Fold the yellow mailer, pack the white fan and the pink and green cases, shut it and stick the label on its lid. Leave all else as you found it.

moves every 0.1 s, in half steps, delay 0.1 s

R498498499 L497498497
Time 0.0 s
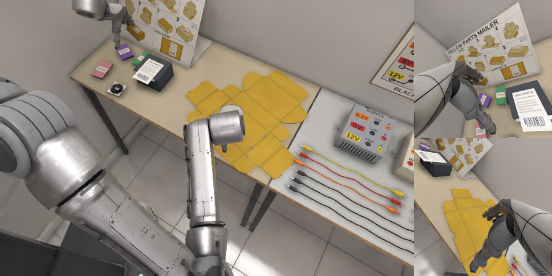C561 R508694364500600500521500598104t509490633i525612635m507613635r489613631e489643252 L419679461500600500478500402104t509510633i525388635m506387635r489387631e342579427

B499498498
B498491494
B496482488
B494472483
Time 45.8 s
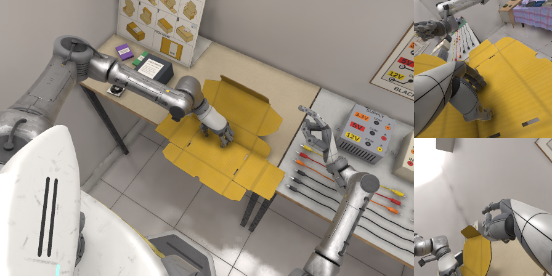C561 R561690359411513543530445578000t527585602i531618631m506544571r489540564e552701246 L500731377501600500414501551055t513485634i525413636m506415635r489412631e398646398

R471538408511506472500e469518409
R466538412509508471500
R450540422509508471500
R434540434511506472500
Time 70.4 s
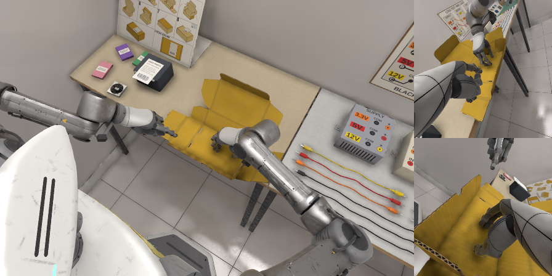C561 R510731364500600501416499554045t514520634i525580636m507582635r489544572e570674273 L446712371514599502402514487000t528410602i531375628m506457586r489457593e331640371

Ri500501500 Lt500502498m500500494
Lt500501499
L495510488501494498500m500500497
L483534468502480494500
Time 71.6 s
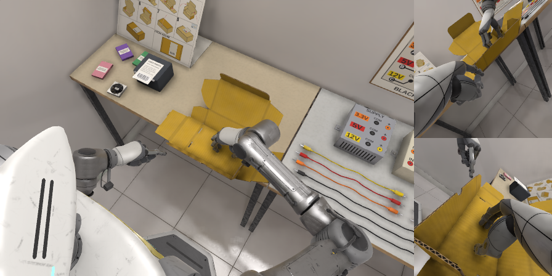C561 R510731364500600501416500554045t514521634i526581635m507582635r489544572e570674274 L439734356521597515422526443000t527414602i532381631m506457573r489460564e321679329

L518506522499498502500e520512523
L524500545499508504500e521494561
L530496559497518503500m500500498e523472590
Rt500498500 L528492561496526505500e520448608
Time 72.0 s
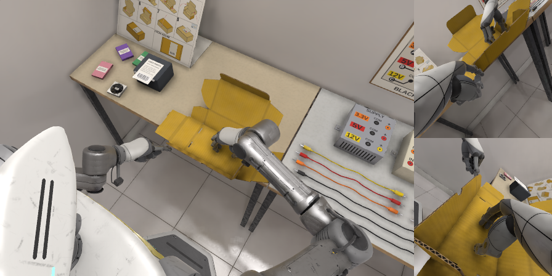C561 R510731364500600501416500554044t514521634i526582635m507582635r489544572e570674274 L443736363519597514421524443000t527414602i532381631m506456572r489460564e326684333

L523488555495530509500i500499499m500500498e520432615
L521484542494532513500
Rt500498501 L521480534493532515500i499498499m500500498
Rm500499500 L524480530494532513500
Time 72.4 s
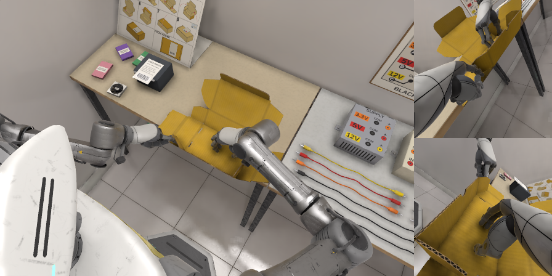C561 R510731364500600501416500554045t514520634i526581635m507582635r489544572e570674274 L448734373515599507409516461000t527414602i531382631m505456571r489460564e331672356

L527480529494532513500
L532480524493532515500
L541480517495532517500
Rm500501500 L547480510497532518500
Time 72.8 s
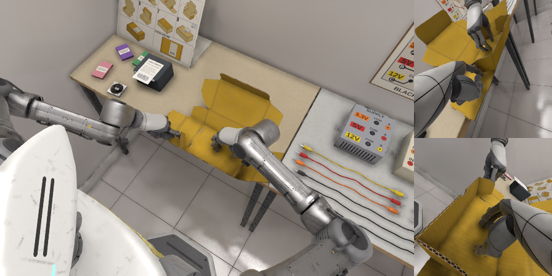C561 R510731364500600500416500554044t514520634i526581635m507581635r489544572e570674274 L454730379505600501402505483000t527414602i531382631m505456570r489460564e341657374

Ri500501500 L549484498497530516500
L550488486497528516500
L545494470500524515500i501498499
L531502445500518508500
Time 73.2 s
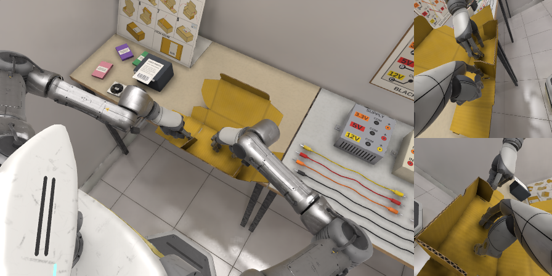C561 R510731364500600500416500554045t514521634i526581635m507582635r489544572e570674274 L463728378493600500400493504000t527414602i530382631m505456570r489460564e357648387

L515508442499512502500
L504506466
Rt499497500 L496498505500498500500
L489488549500492500500i501499500
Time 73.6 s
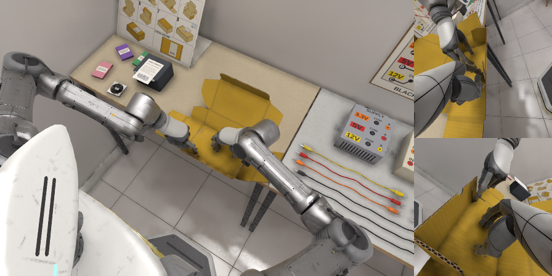C561 R510731364500600500416500554045t514521634i526581635m507582635r489544572e570674274 L466729369491600501401491511000t527414602i530380630m505456570r489460564e363651389

Ri500500501 L477488564499484496500i501500500
L464498543499478489500i500501500
Rt500501500m500499500 L448506528500478485500i500502501
Rt500507500i500497500m500497500r500500498 L433504534501486490500
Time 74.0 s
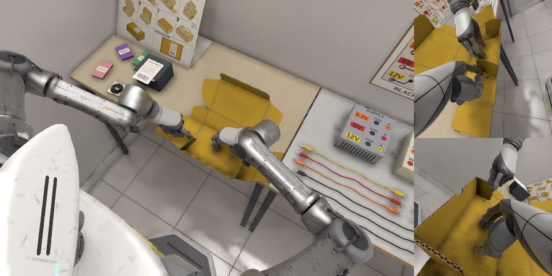C561 R510731364499600501416499554045t514520634i526581636m507582635r489544572e570674273 L460728380496600500400496499000t527414602i531380630m505456570r489460564e356648387

Rt501510499i500496499m500495499r500500497 L439502549497496497500e462442493
Rt500508499m500497499r500500497 L466500565488506505500e515422526
Rt500506500i500498500r500500497 L490498574483514509500
Rt500504500m500502501r500500497 L502496578479514513500e573426549
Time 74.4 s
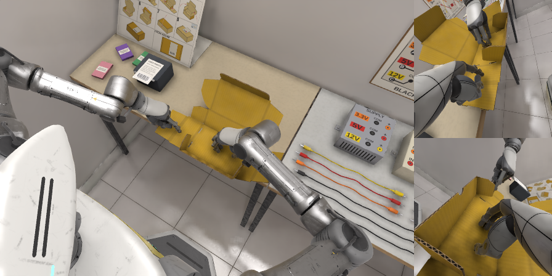C561 R510731364500600501416499554040t514522633i526579635m507577634r489544569e570674273 L450728391497600494400497498000t527414602i531381631m505456570r489460564e348638385

Rt500502500i500501500r500500497 L509496574479512513500e575460542
Rt500501500m500502501r500501499 L515496567478514512500e574498533
Ri500502500r500500501 L528500567473516513500
Rr500500502 L540504568471516514500
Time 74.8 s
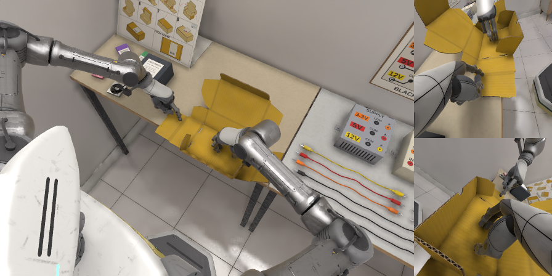C561 R510731364500600501416499554041t514521633i526578635m507579635r489544566e570674273 L451728406488597480401490509000t527414602i531381631m505456570r489460564e362629393

Rt500501500m500502500 L554510569475512513500
Rr500500502 L563510567483508509500
Rt500500501 L557506532490504505500e593530509
L544502492
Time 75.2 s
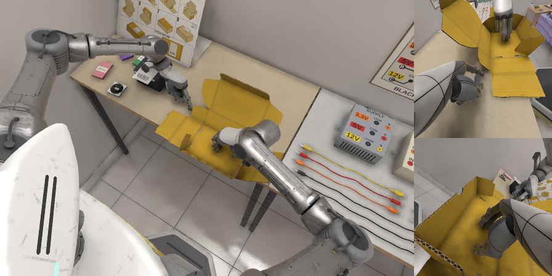C561 R510731364500600501416499554042t514521633i526578635m507580635r489544568e570674273 L462730420480592465403486518000t527414602i531381631m505456570r489460564e384640398

Rt500501501 L524500482
L509500490
hold
hold
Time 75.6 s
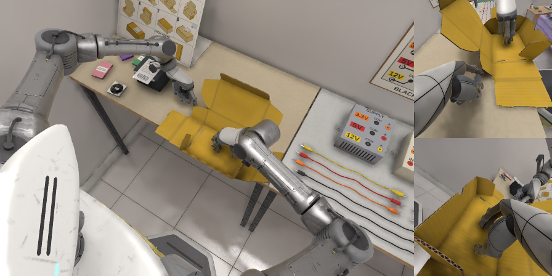C561 R510731364500600501416500554042t514521634i526578635m507581635r489544569e570674273 L466730418479591465403485519000t527414602i531381631m505456570r489460564e390641399

Rr500500501 L488498465502502499500
L476496434505502497500
L473492423512500493500
L480488427518498489500e435460493
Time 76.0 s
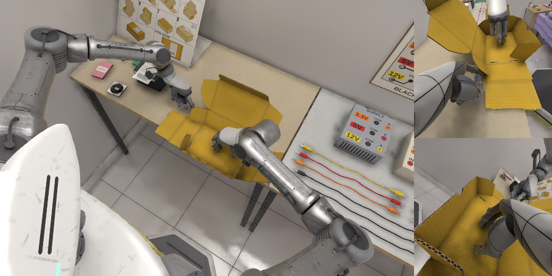C561 R510731364500600501416500554042t514522634i526579635m507581635r489544570e570674273 L463730410480593468403485519000t527414602i531381631m505456570r489460564e384638398

L497486434523498486500
L511488443527496485500
L523492446527492485500i501500499
L529494446524490484500e469532486
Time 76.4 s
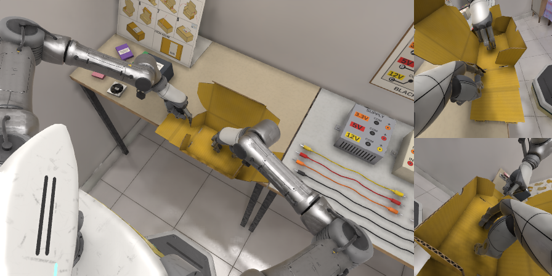C561 R510731364500600501416500554042t514521634i526579635m507581635r489544570e570674273 L463727397489598485401491514000t527414602i530382632m505456570r489460564e372630397

L534502450521484485500e461576478
L538506457518476489500e469602472
L540508466511470493500i501498500
L539510476506466495500
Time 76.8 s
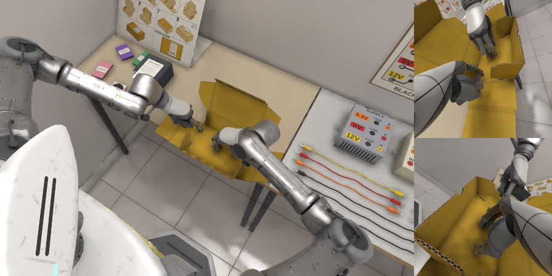C561 R510731364500600501416500554042t514521634i526579635m507581635r489544570e570674273 L471727388498600498400498499000t527414602i531383631m505456570r489460564e365641393

L540514491502468499500i500499500
L541516504502472499500i500499499
L527512506502482501500
L508504502
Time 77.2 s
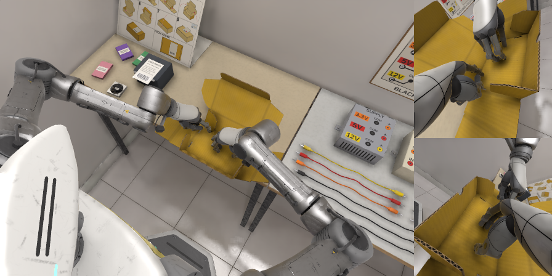C561 R510731364500600501416500554042t514522634i526579635m507581635r489544570e570674273 L479730386500600499402500478000t527414602i532382631m505456570r489460564e368657389

L482496503502510501500
L461488503500528500500i499500500
L455486511500536500500
L458488521498536499500i499499501
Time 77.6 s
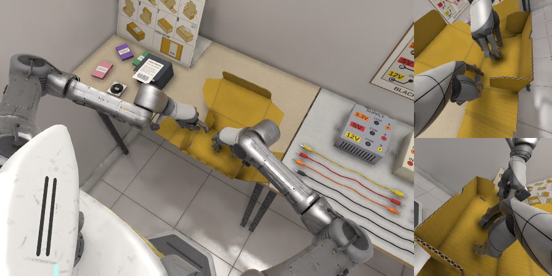C561 R510731364500600501416500554042t514521634i526579635m507581635r489544570e570674274 L474728387500600500401500490000t527414602i531382631m505456570r489460564e366654390

L461492532490532505500i500499500
L461492538483526509500
L450486548485516508500i500501500
L430478552495508503500e489418503
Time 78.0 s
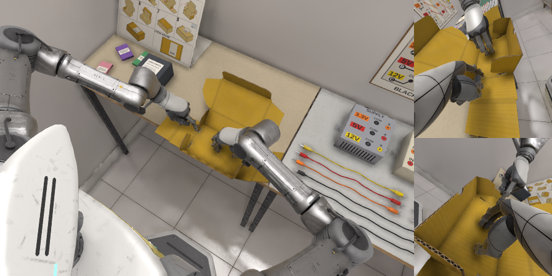C561 R510731364500600501416500554042t514522634i526579635m507581635r489544570e570674273 L465727393496600493401497512000t527414602i531381631m505456570r489460564e367635395

L420464549505506497500e454434486
Re495510494 L423446546513506491500e437442475
L449454531512504493500e451462477
L479478513507502498500e480486490
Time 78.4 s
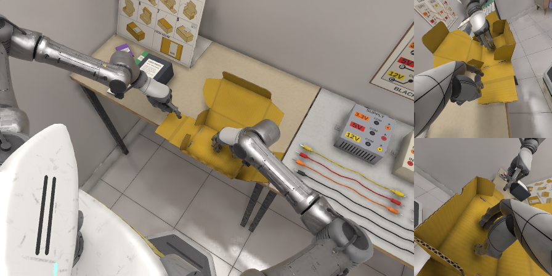C561 R510731364500600501416500554042t514521634i526579635m507581635r489544570e570674273 L450718403500600499401500516000t527414602i531382631m505456570r489460564e358619392

Le500498500
L504500501
hold
Lt499504506i500497499m500501501
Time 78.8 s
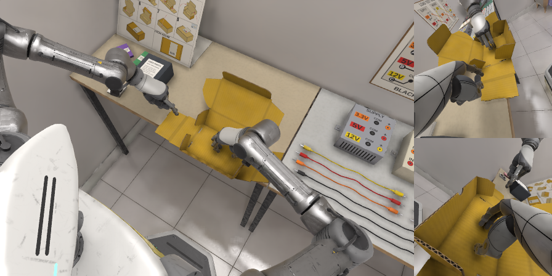C561 R510731364500600501416500554042t514521634i526579635m507581635r489544570e570673273 L449717404500600500401500516000t527414602i531382631m505456570r489460564e355617391

Lt493530527i498490494m500496518r500500509
Lt485572534i496482487m500472543r499487539
Lt481608511i495483485m501430547r498448556
Lt486592489i496487487m501408522r500409537
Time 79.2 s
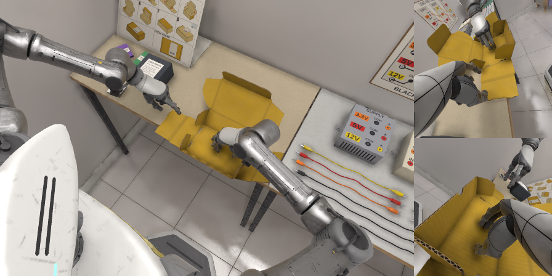C561 R510731364500600501416500554042t514521634i526579635m507581635r489544570e570673273 L449717404500600500401500516040t516462635i528368622m505443604r487456591e355617391

Lt493556477i498492492r501413505
hold
Lt498517489m500490495r501482490
Lr500494496
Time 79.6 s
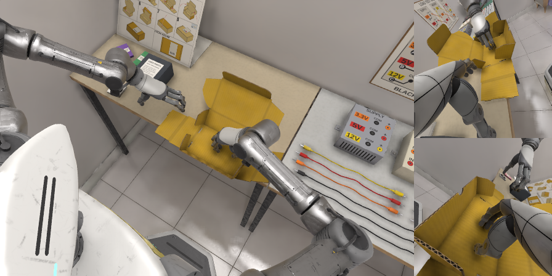C561 R510731364500600501416500554042t514521634i526579635m507581635r489544570e570673273 L449717404500600500401500516104t508518626i525358612m506360614r489361611e355617391

hold
Lt499514489
L501500498496496501500t500496502i500503503m500504503r500502503
L502500499483488501500t500495504i500505505m500506505r500504505
L504502499473482500500t500497501i500505505m500506505r500505505
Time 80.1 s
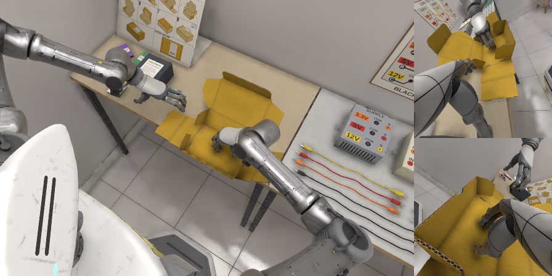C561 R510731364500600501416500554042t514521634i526579635m507581635r489544570e570673273 L449717404500600499401500515104t506538617i525358612m506358613r489358609e355617391

L504502499469480499500t500497501i500505505m500505505r500506505
L502502501468478501500t500498502i500505505m500505504r500506505
L502500501468478501500t500499500i500502501m500501500
L502502499468478501500t499491505i500507504m500504502
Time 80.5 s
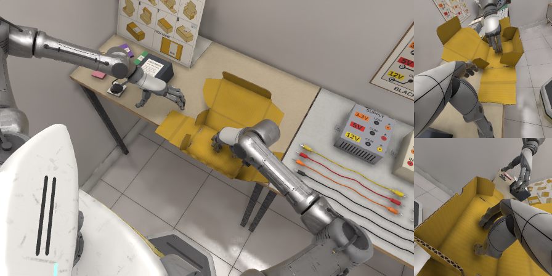C561 R510731364500600501416500554042t514521634i526579635m507581635r489544570e570673273 L449718403501597478400502501104t506532620i525365619m506365620r489365616e357620391

L502504499471478500500t500499501i500502501m500501501
L504504499471478498500
L506506500470478495500
L510508501469478493500i500499500
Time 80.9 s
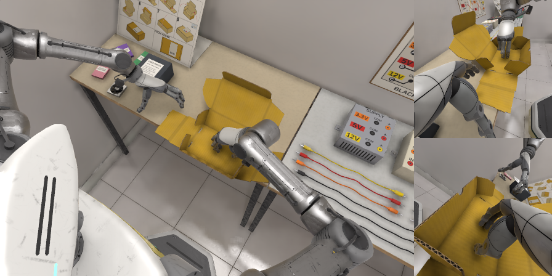C561 R510731364500600501416500554042t514521634i526579635m507581635r489544570e570674273 L450718403508590457401501484104t507529623i525368621m506368621r489367618e356625391

L512508502469478491500
L510508501472478489500
L510510501472478489500e493552489
L513510500471478491500e493556488
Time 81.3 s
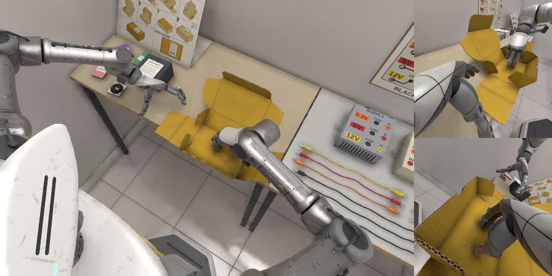C561 R510731364500600501416500554042t514521634i526579635m507581635r489544570e570673273 L453720402521578441405501468104t506531622i525367621m506367621r489367618e356633390

L515506498470478495500e494556486
L517502499470478497500e496550486
L521498498469478499500e499544489
L525494499470478501500e502534492
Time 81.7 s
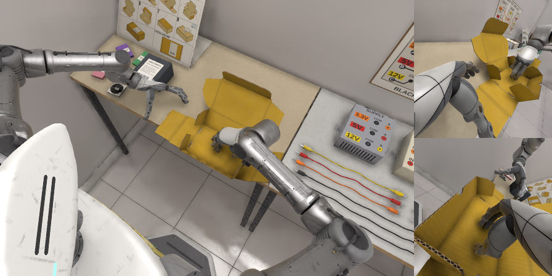C561 R510731364500600501416500554042t514521634i526579635m507581635r489544570e570673273 L456720402535562430412497453104t506531622i525367621m506367621r489367618e354644387

L528492498470480503500e507528496
L526492497469480505500e507524496
L528492498469478505500e506524495
L526492497470478503500e504522495
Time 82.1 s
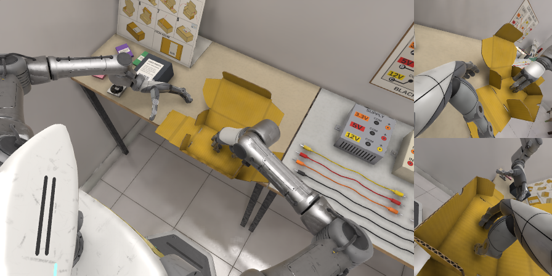C561 R510731364500600501416500554042t514521634i526579635m507581635r489544570e570673273 L462718402545546423420482443104t506531622i525367621m506367621r489367618e354650386

L526494497470478503500
L531498493474482503500
L541512481485490502500
L551520469
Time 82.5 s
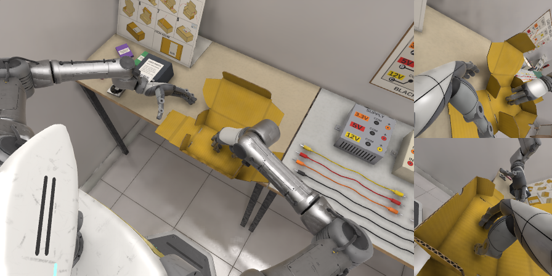C561 R510731364500600501416500554042t514521634i526579635m507581635r489544570e570674273 L468717401555530422430467437104t506531622i525367621m506367621r489367618e356652385

L557516465
L557508463
L557500463
L546502464503500497500
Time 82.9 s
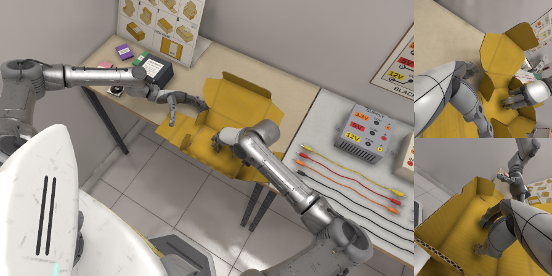C561 R510731364500600501416500554042t514521634i526579635m507581635r489544570e570674273 L479720395556528422430466437104t506531622i525367621m506367621r489367618e362656387

L517506465509500490500
L488514465515500484500e474532475
L477514466518500480500e463542464
L478516468518498480500e462558453
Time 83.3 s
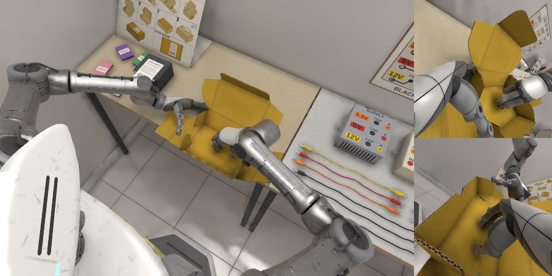C561 R510731364500600501416500554042t514522634i526579635m507581635r489544570e570674273 L484721387558530424428474435104t506531622i525367621m506367621r489367618e363659386

L485518474519498479500e467572444
L491520481521498477500i500502501
L494524486522498475500
L498522487520494477500
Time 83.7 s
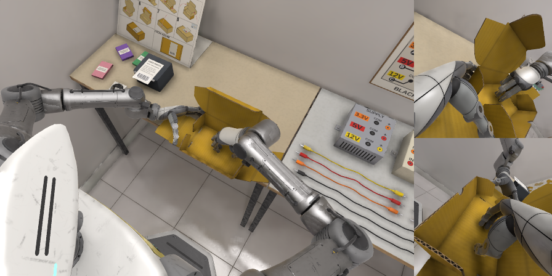C561 R510731364500600501416500554042t514521634i526579635m507581635r489544570e570673273 L480725382563532429427496432104t506531622i525366620m506367621r489367618e355672375

L505514485512482487500
L512506481504472495500i500503502
L517502478501466498500
L516500482498470499500t500498503i500502501m500502502r500503502
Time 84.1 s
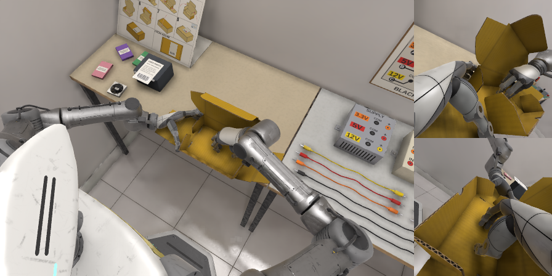C561 R510731364500600501416500554042t514521634i526579635m507581635r489544570e570673273 L482728380574531441435510424104t506531622i525366620m506367621r489367618e352683365

L509498490496484501500t501493504i500501500m500505505r500506505
L505494497493494502500t500497502m500509507r500509507
L506492500493496504500t500496502i500502501m500503502r500503503
L506492500493498504500t500492505i500504502m500499498
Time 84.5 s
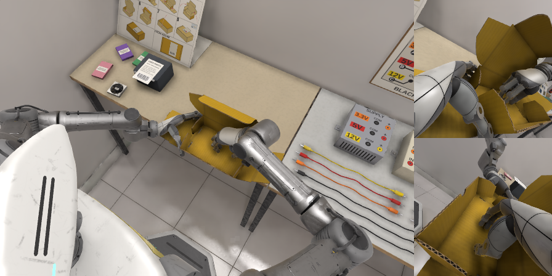C561 R510731364500600500416500554043t514521634i526579635m507581635r489544570e570673274 L483728379582531451446508416104t506532622i525367620m506371626r489372622e351681366

L506492500493498502500t500491506
L504492501493498502500t500492504
L504492501491498503500t499495503m500501500r500501500
L503492503493498504500t499496502i500502502r500503501
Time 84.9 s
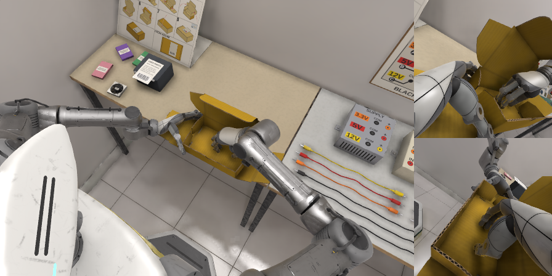C561 R510731364500600501416500554043t514521634i526579635m507581635r489544570e570673274 L483727379582530450447503415104t507528625i525369622m506370624r489372623e351677369

Lt498496501i500504502m500503501
Lt498496501i500504502
L502498499t498495502i500504502r501503501
Lt497493502m500502501r501503501
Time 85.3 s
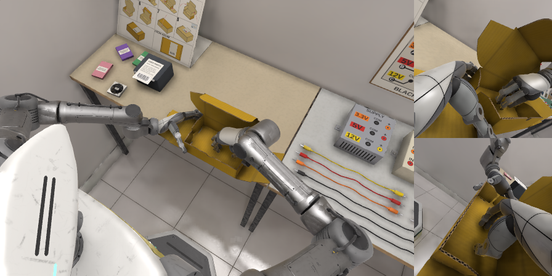C561 R510731364500600501416500554042t514521634i526579635m507581635r489544570e570673273 L484726380582529450448500415104t507525626i525372623m506372624r488373623e352674372

Lt497492503i500504502m500503501
Lt497491503i500504502
Lt496491503i500505503m500504502r501503501
Lt496490504r501504501
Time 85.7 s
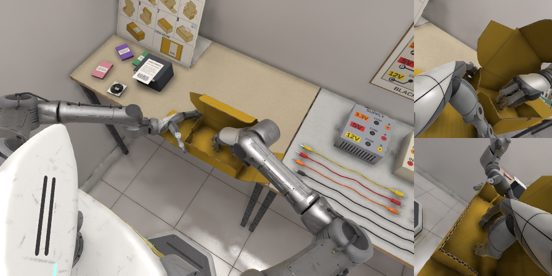C561 R510731364500600501416500554042t514521634i526579635m507581635r489544570e570673273 L484726380582529450448500415104t507524627i525373624m506373625r489374623e352674372

Lt495489504i500505503m500504502
Lt495487504m500504502
R502512494503498503500 Lt495485504i501505502
R501496496508498500500 Lt495485504m500505501
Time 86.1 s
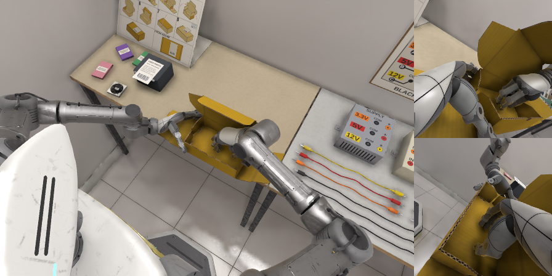C561 R510731364500600501416500554042t514521634i526579635m507581635r489544570e570673273 L484726380582529450448500415104t507524627i525374625m506374626r489374623e352674372

R499480496514498494500 Lt494484505i500507503m500506502
R497464489524498489500t500499500i500501500r500499502 Lt494483504i500508503m500507502r500505502
R491456481530498484500 Lt494482505
R487456479532500483500 Lt494480505i500508503m500507502
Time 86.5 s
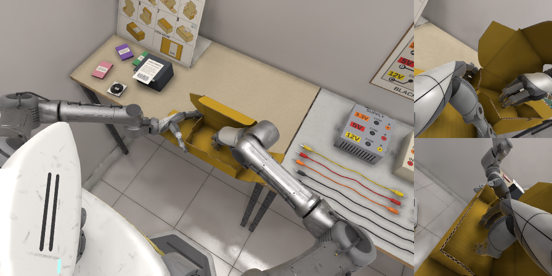C561 R510727364505599510415499553042t514522634i526580635m507581635r489544570e571674270 L484726380582529450448500415104t507523627i526375626m507375627r489374623e352674372

R489462482530504490500 Lt494480505i500509504m500508503r500505502
R489470488525512506500 Lt493479505i500510504m500509503r500506502
R488478492520520518500 Lt493478505
R488480492518522522500 Lt493477505i499511504
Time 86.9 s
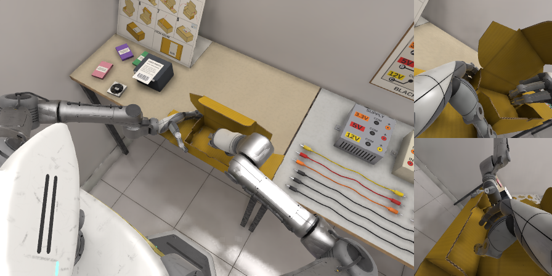C561 R508719361512595530417493555044t514521634i526581635m507581635r489543572e571679261 L484726380582529450448500415104t507521627i526375626m507375627r489375623e352674372

R488480492520522523500 Lt493476506m499510502r501506502
R486480492520522525500 Lt493475506i499512504
R488482492520522525500 Lt492474506r501507503
R488482492520522523500 Lt492472506i500512504
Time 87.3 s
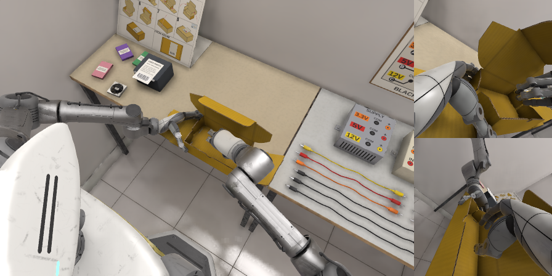C561 R505714361501591541430472565044t514521634i526581635m507581635r489543572e564690250 L484726380582529450448500415104t507522627i525376626m507376627r489375623e352674372

R487482496520522523500 Lt492471506i500512504m500511502r500507503
R482482505520524523500 Lt492470506i500513504r500508503
R481484513519526520500 Lt492469506r500509503
R479484521517528520500 Lt492468507i499514505m500512503
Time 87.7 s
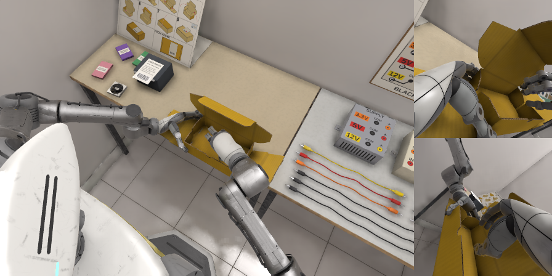C561 R501710361494584554447452570044t514521634i526581635m507581635r489543572e550703240 L484726380581529450448500415104t508521627i526376626m507376627r489375624e352674372

R477484527517528520500 Lt492467507
R477484529518528518500 Lt492466507
R477486529518528518500 Lt492466506
R477484529520528518500 Lt491466506r501509503
